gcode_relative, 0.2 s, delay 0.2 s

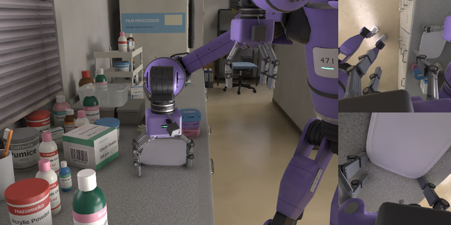R 521 -208 2, 0 0 -100, -84 55 0, 126. L 313 -97 232, 0 -1 -100, 84 -54 0, 92. Camera 1025 426 407, -61 -74 -29, -77 64 -1

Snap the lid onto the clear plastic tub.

T1 G91 G1 X0.0 Y0.1 Z6.5 A0.0 B0.0 C0.0 S115.5
